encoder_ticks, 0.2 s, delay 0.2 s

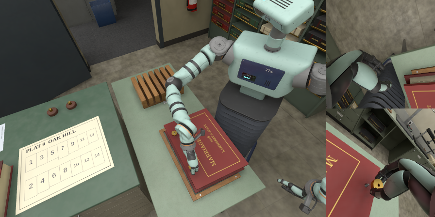R joints 69 37 -53 79 86 -70 25, 598 -58 941, -1 -1 -100, 71 71 -1, 21, tips 13 21 104, 18 54 105, 3 56 106. L joints 90 72 -87 86 153 -104 151, 486 263 1008, -20 -76 -61, 18 -64 74, 30, tips 12 -18 104, 17 -60 105, 3 -60 105. Torso joints 262. Base. Camera 860 63 1736, -45 -43 -78, -60 80 -9
2836,2464,1442,2947,3023,1248,2337,21,13,21,104,18,54,105,3,56,106,3071,2870,1062,3025,3791,862,3765,30,12,-18,104,17,-60,105,3,-60,105,262,0,0,2048

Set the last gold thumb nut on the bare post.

2835,2460,1443,2948,3017,1254,2340,6,13,32,102,18,48,103,4,51,104,3071,2870,1062,3025,3791,862,3764,30,12,-18,104,17,-60,105,4,-61,105,262,0,0,2048
